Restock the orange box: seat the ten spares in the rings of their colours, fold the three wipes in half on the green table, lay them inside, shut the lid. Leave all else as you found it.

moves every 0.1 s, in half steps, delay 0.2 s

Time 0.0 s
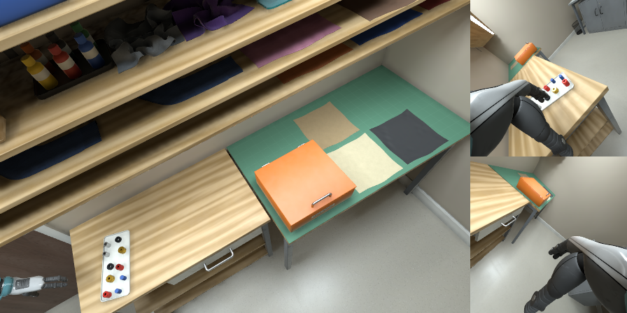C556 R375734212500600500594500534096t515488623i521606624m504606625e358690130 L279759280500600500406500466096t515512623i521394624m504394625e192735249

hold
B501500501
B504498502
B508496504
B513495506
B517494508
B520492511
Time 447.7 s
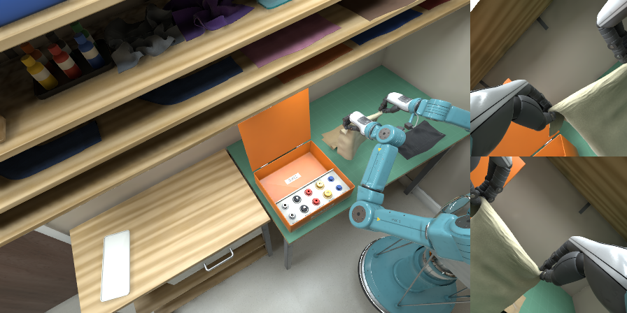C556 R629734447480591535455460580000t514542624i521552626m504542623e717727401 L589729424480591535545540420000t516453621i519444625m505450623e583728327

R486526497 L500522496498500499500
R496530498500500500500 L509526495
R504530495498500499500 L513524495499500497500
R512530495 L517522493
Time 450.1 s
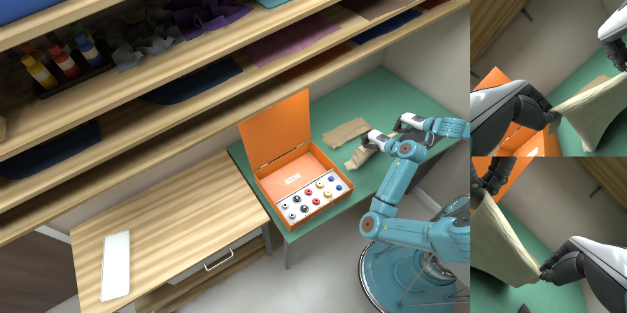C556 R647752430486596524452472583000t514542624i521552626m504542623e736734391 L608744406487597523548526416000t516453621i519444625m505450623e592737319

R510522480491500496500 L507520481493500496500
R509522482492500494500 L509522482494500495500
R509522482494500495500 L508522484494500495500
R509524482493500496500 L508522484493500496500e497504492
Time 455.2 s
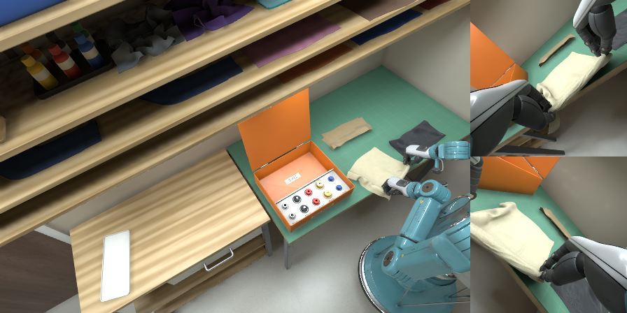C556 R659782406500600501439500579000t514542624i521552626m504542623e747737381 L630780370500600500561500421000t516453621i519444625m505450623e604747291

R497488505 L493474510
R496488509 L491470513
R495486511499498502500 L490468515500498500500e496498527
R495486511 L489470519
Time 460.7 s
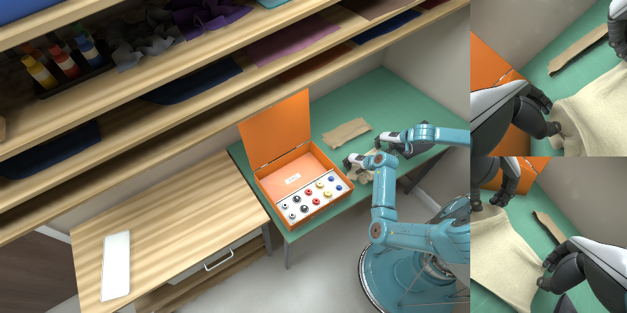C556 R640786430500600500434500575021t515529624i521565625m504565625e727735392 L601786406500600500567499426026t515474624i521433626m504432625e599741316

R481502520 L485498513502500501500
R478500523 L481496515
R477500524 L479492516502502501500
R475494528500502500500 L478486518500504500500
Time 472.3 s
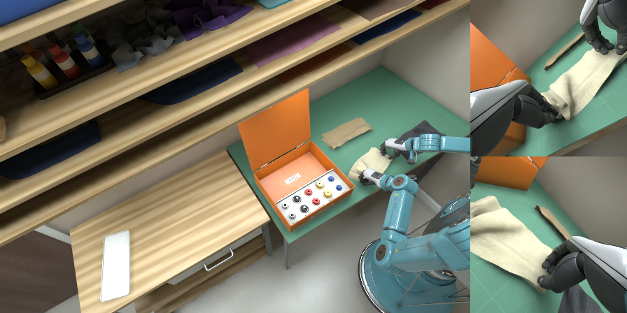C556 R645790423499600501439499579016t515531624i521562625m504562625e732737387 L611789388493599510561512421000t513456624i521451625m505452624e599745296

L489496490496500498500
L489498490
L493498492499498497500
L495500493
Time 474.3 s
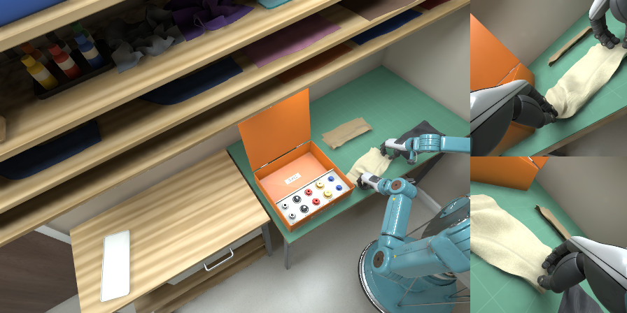C556 R645790423499600501439499579015t515531624i521562625m504562625e732737387 L608787382495600507561509421000t513456624i521451625m505452625e596744292

L495498493
L495498493
L497500492
L499500493
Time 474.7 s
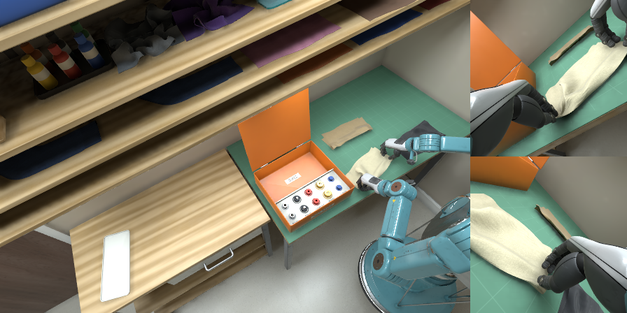C556 R645790423499600501439499579015t515531624i521562625m504562625e732737387 L607787380495600507561509421000t513456624i521451625m505452625e595744290

hold
L497500496
hold
L498500499
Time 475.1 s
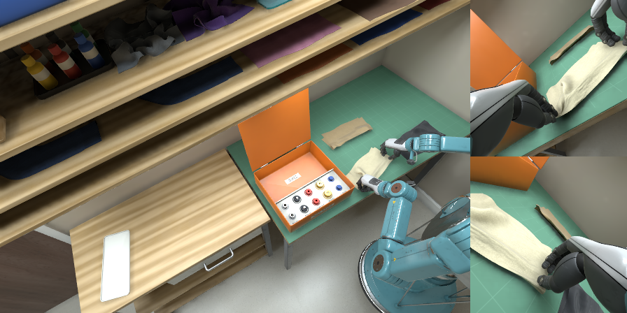C556 R645790423499600501439499579015t515531624i521562625m504562625e732737387 L607787379495600507561509421000t513456624i521451625m505452625e595744289

Rt501501500
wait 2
R503498499t501498500i500504500m500504500 L499500502
R503490499502498501500t501496500 L501500503
R503484499 L503502504498498499500
R505482494502496501500t499498500 L503502504498496499500
R510488485504494502500 L503500504500494500500
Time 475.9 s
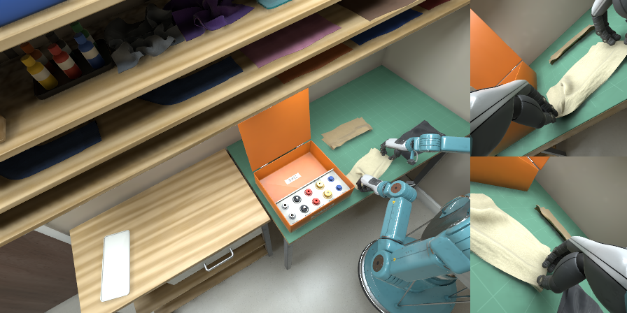C556 R645789423499600501439498579020t516530624i521564625m504565625e732737388 L607787379495600507561509421000t513456624i521451625m505452625e595744289

R515498478505490504500 L503500504500494500500
R514506480505490504500 L504500502500494500500
R511510487 L502500501500494500500
R505514494502496501500
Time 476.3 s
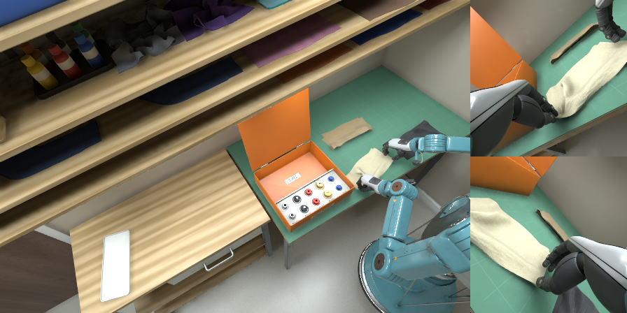C556 R647787420497600504435495576023t515528624i521566625m504566625e736737387 L607787380495600506564508423000t513456624i521451625m505452625e596745290

R502514496 L500500500500498500500
R501510498
hold
hold
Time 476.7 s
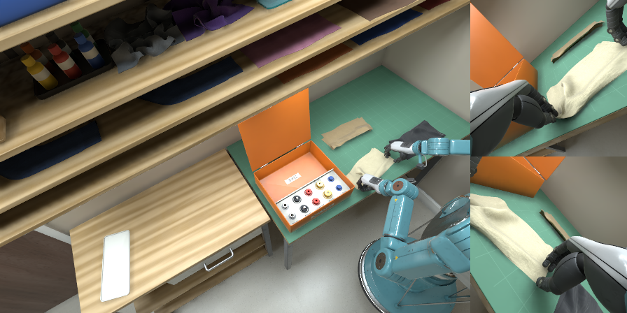C556 R648790418496600505433493574023t515528624i521566625m504566625e739737386 L608787380495600506566508425000t513456624i521451625m505452625e598745291

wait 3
R500504500
R500506500
R500508500
hold
hold
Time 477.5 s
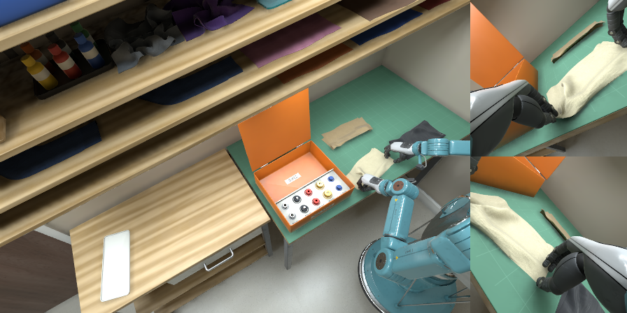C556 R648790418496600505433494574023t515528624i521566625m504566625e739738385 L608787380494600506566508425000t513456624i521451625m505452625e598745291

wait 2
R502506501t500505500i500496500m500495500
R499506502
R498506504t500505500i500496500m500495500
R497506505t500502500i500495500m500494500
R496504507m500495500
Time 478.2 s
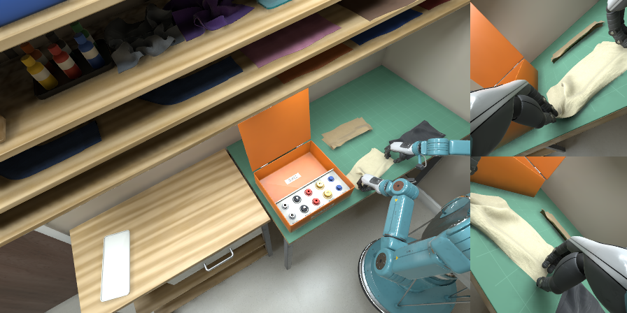C556 R648790418496600505433494574019t515528625i521562625m504562626e739738385 L608787380494600506566508425000t513456624i521451625m505452625e598745291

R496504507i500495500m500494500
R496504507i500495500m500494500
R497504505i500495500m500494500
R496504507i500495500m500494500
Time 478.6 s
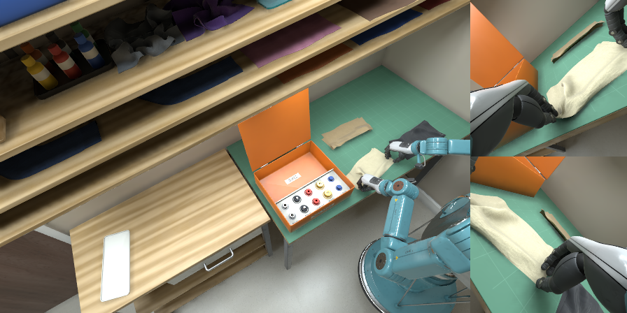C556 R647790419496600504433494574015t514526625i521557625m504555626e738737386 L608787380494600506566508425000t513456624i521451625m505452625e598745291

R496504507i500495500m500494500
R496506507i500494499m500496499
R497504505t501508499i500498499m500499499
R497504505t502518496i499494497m500497498
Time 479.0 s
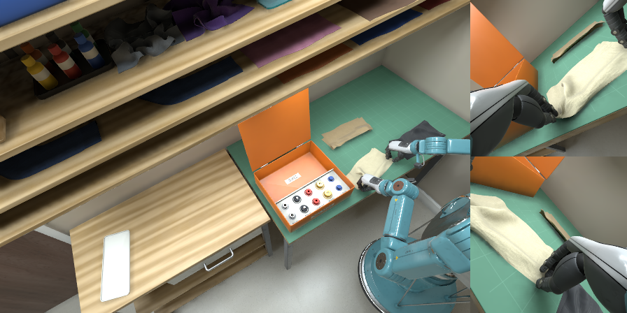C556 R647790420496600505433494574009t514526626i521551626m504548626e737737386 L608787380494600506566508425000t513456624i521451625m505452625e598745291

Rt503526493i499490496m500494497
Rt503526490i499487494m501493496
R500502500t502520492i498487494m501494497 L500500500
hold
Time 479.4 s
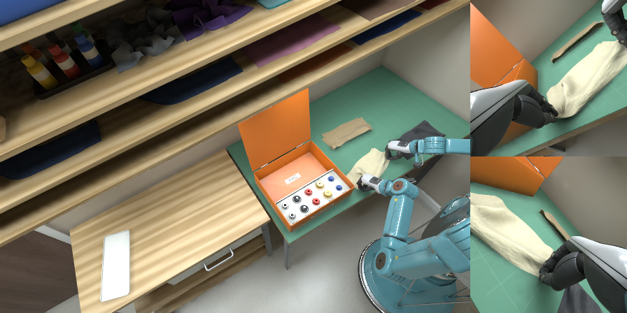C556 R646790421496600505433494574000t515539623i520547624m504544624e737737386 L608787380494600506566508425000t513456624i521451625m505452625e598745291

hold
R500502500
Rt502519492
hold
R500500500
R500498500
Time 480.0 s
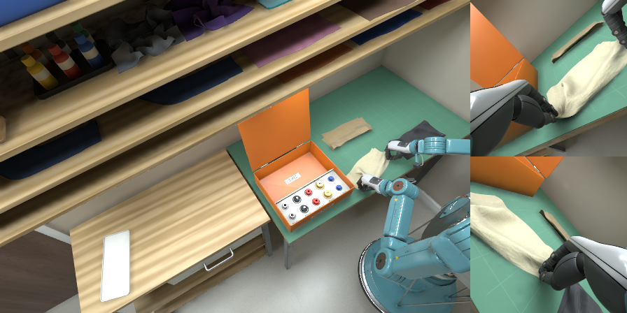C556 R646791421496600505433494574000t515539623i522546624m506544624e737737386 L608787380494600506566508425000t513456624i521451625m505452625e598745291

R500494500
R500488500498500499500
R500482500496500498500
R500482500
R499486502
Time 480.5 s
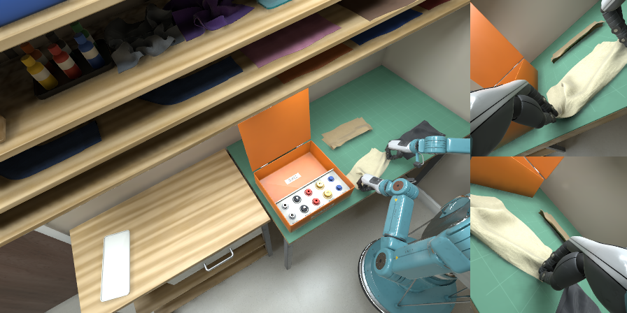C556 R646788420496600504433495574000t515539623i522546624m506544624e737737387 L608787380494600506566508425000t513456624i521451625m505452625e598745291

R500490500498500499500
R500492500
Ri497489494m499499497
Rt501512496i497494497m499501499
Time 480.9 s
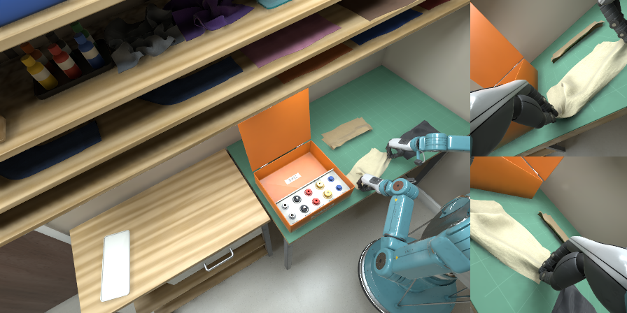C556 R646786420497600503433496574000t515539623i522546624m506544624e737736388 L608787380494600506566508425000t513456624i521451625m505452625e598745291

Rt500503498i499499499m498504500
Rt500498500i501501500m499504501
Rt500498500m499503501
hold
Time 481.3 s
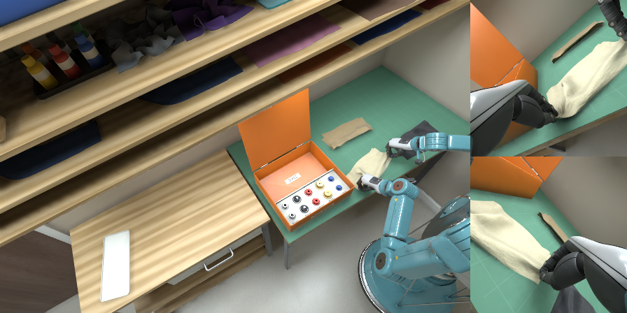C556 R646786420497600503433496574000t515539623i521549625m504548624e737736388 L608787380494600506566508425000t513456624i521451625m505452625e598745291

Rt501503499i500498499m500499500
Rt502512496i499492497m500496499
Rt503519492i498487494m501494497
R497498501t500492502i501514502m499514502
R496498503t500485502i501516501m499518501
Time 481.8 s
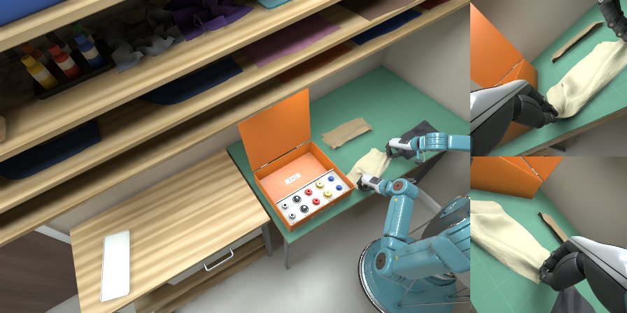C556 R646786420497600503433496574000t514541622i522548624m504547624e737736388 L608787380494600506566508425000t513456624i521451625m505452625e598745291

R493496505499498497500t500483502i501517502m500514501
R489496508t500489501i500512500m501510500
R487498509499500497500i499507500
R488504507497500496500
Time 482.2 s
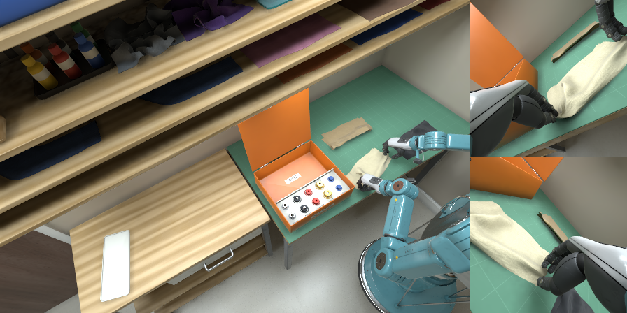C556 R645785421498600502432497573024t514526624i522566626m504564625e735736389 L608787380494600506566508425000t513456624i521451625m505452625e598745291

R491508505
R496514503t501501500i500499500m500501500
R499516502
R500514500
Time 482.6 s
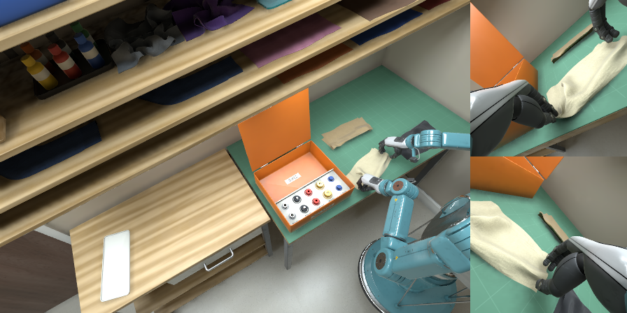C556 R643787423500600501432499573029t515524624i521569626m504568625e732736390 L608787380494600506566508425000t513456624i521451625m505452625e598745291

R498512499
R498508499
R500506500
hold
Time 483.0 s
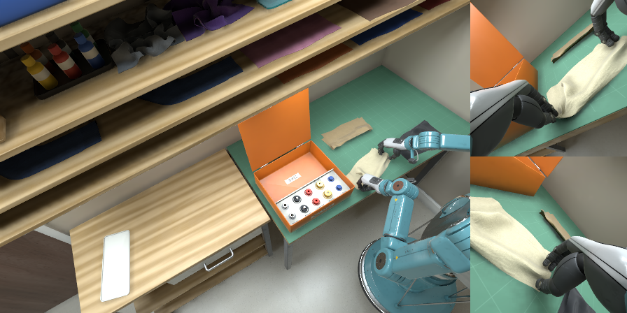C556 R643789423500600501432499573028t515525624i521568626m504569625e731736389 L608787380494600506566508425000t513456624i521451625m505452625e598745291

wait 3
R500502500
R500506500
R500506500
R500506500
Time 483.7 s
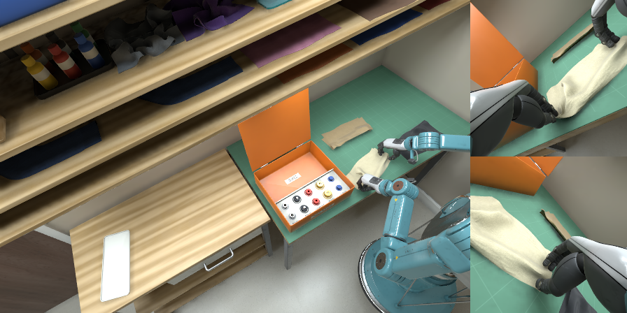C556 R643790423500600501432499573028t515525624i521568626m504569625e731737389 L608787380494600506566508425000t513456624i521451625m505452625e598745291

R500506500
Ri500501500
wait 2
R500506500496500498500
R500506500493500496500
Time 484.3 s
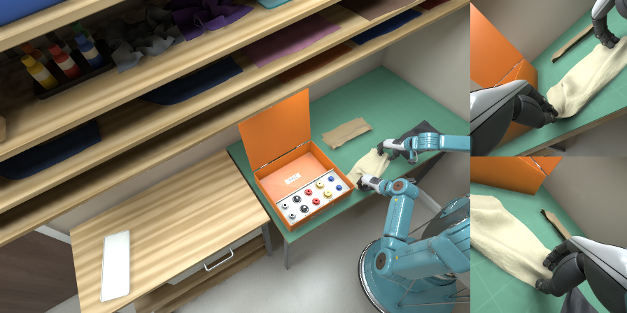C556 R643790423500600501432499573028t515525624i521568625m504568625e731737389 L608787380494600506566508425000t513456624i521451625m505452625e598745291

R500506500493500496500
Ri500502500
R501508498497500496500
hold
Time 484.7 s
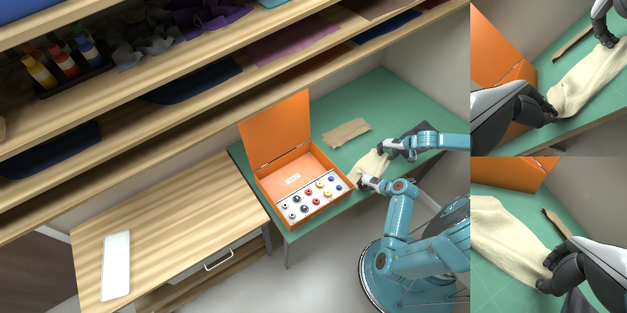C556 R643790423501600498432502573028t515525624i521567625m504568625e730736390 L608787380494600506566508425000t513456624i521451625m505452625e598745291

hold
R503508499498500499500
Ri500503501
Rm499501501
hold
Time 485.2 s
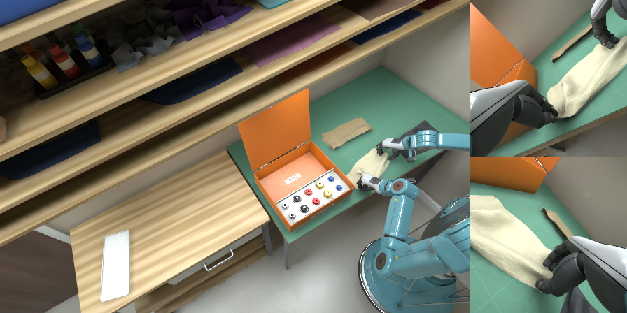C556 R643790423501600497432503573028t515525624i521567625m504568625e730736390 L608787380494600506566508425000t513456624i521451625m505452625e598745291

Rt500502500i500500501m500499501
R503508499500500500500t500504500i500497500m500496500
R504508497502500501500t500504500i500496500m500495500
Rt500504500i500495500m500495500
Rt500504500m500495500
Rt500504500i500495500m500495500
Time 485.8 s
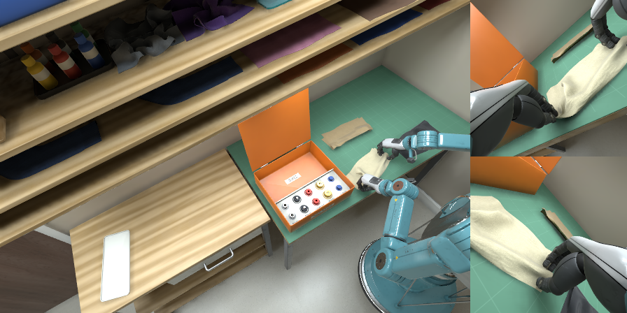C556 R643790423500600499432501573021t515528624i521565625m504564625e731736389 L608787380494600506566508425000t513456624i521451625m505452625e598745291

Rt500504500i500495500m500495500
Rt500505500i500494500m500495500
Rt500506500i500494500m500494500
Rt500507499i500493499m500494499
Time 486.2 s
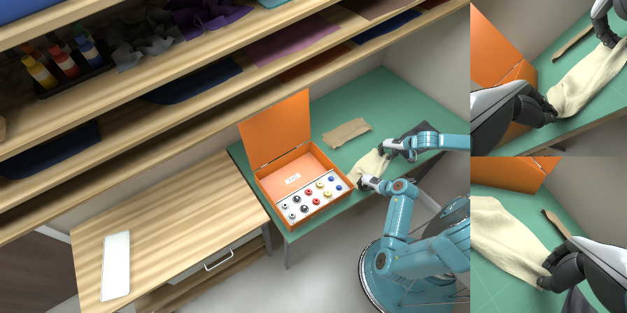C556 R643790423500600499432501573016t515530625i521562626m504560626e731736389 L608787380494600506566508425000t513456624i521451625m505452625e598745291

Rt500503499i500492499m500496499
Ri500493499m501499499
R502508501i500494499
R503506499t500508498i500496498m500498499
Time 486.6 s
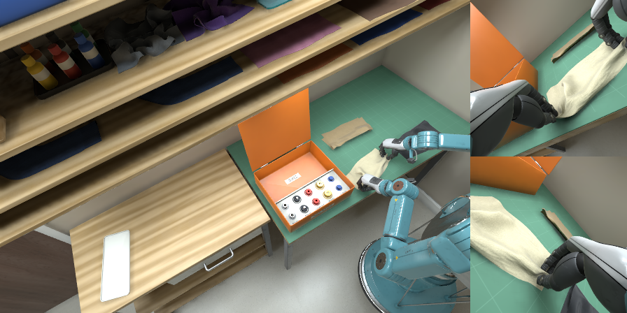C556 R643790423500600498432501573008t515532625i521555626m504555625e731736389 L608787380494600506566508425000t513456624i521451625m505452625e598745291

Rt501516495i499492496m500495498
R503508499t502524492i499487494m500492497
Rt502524491i499487494
R502506501
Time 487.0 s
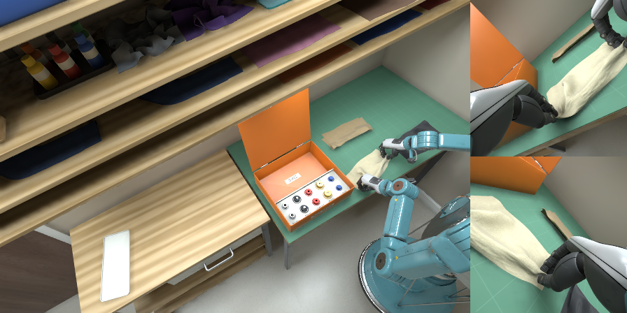C556 R643790423501600498432502573003t515535624i521551625m504554624e731736389 L608787380494600506566508425000t513456624i521451625m505452625e598745291

Ri499486494m501493497
hold
Rt502523491
Rt502524491i497486494
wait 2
Rt503524490i500485493m500492496
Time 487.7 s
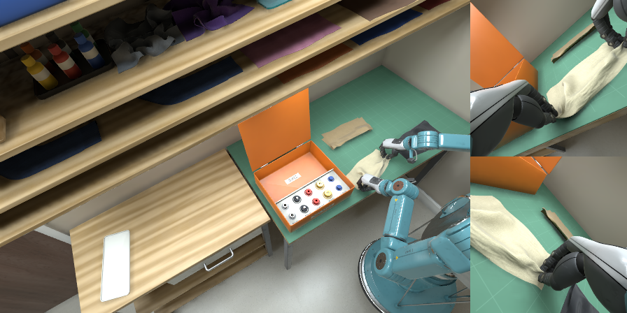C556 R643790422500600498432502573001t515536624i520551625m505553625e730736389 L608787380494600506566508425000t513456624i521451625m505452625e598745291

hold
R504504502 L499496502
R504498502502502501500 L496488505
R503488504504502502500 L494478508
R499476502505502503500 L490470511502502501500
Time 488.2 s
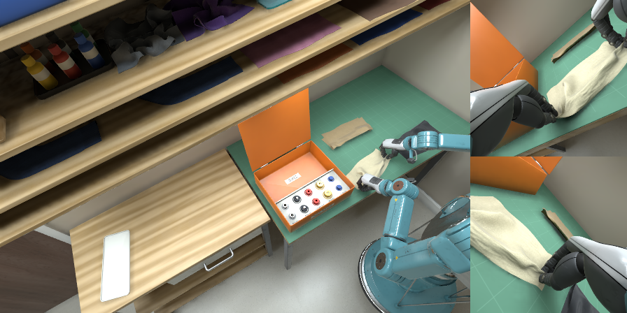C556 R643790423500600498432501573001t514536624i518551625m504552625e731736389 L607786380494600506566508425000t513456624i521451625m505452625e597745291

R498468504505504504500 L486462515
R497466505506504505500 L483456521501504503500
R496464507506504505500 L484454523501504503500
R494466508506504505500 L483454525503504504500
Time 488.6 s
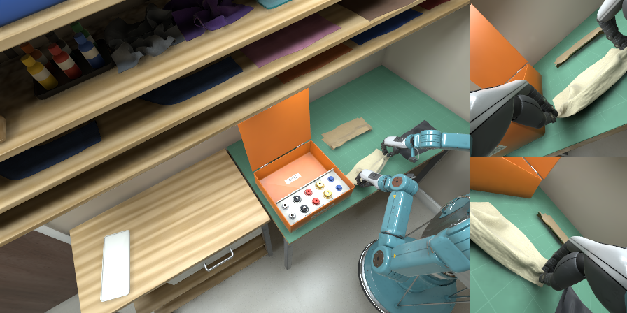C556 R642784424497600502434496575000t514536624i518551625m504552625e732736389 L605778383494600507565510424000t513456624i521451625m505452625e595744294

R493466510508506506500 L482458527504504502500
R494468513510508507500 L483458530505504503500
R493470514510508507500 L482460531506506505500e481490526
R492472516510506507500 L481462535508506506500e480488528
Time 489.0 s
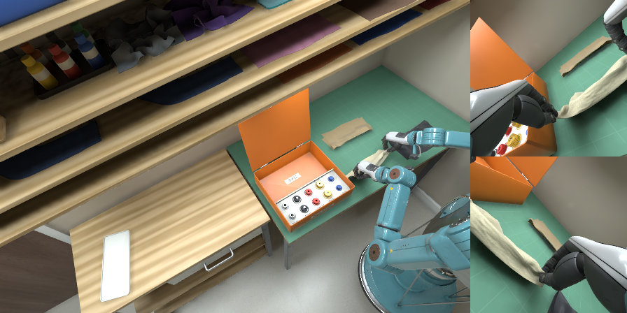C556 R641777426493599508437489577000t514536624i518551625m504552625e732736389 L601769389492599510562513423000t513456624i521451625m505452625e593743299

R491472518510506507500 L478464536508506506500
R490474520510508507500 L480468537508506506500
R491478522510508507500 L479470539508506506500
R492480525510508507500 L480474541509506504500
